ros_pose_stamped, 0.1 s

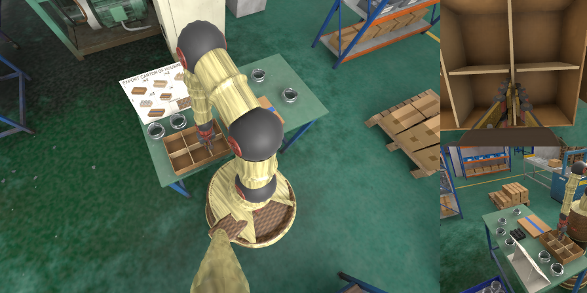R 385 -42 62, 0 0 -100, -24 -97 0, 4. Base. Camera 23 155 1020, 30 -24 -92, -62 -78 0
pose: {position: {x: 0.3850, y: -0.0419, z: 0.0620}, orientation: {x: 0.993, y: -0.120, z: -0.001, w: 0.001}}
gripper: {position: 0.0037}
base: {forward: 0.0000, left: 0.0000, turn_left: 0.000}

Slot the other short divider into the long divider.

pose: {position: {x: 0.3850, y: -0.0421, z: 0.0617}, orientation: {x: 0.993, y: -0.121, z: -0.001, w: 0.001}}
gripper: {position: 0.0197}
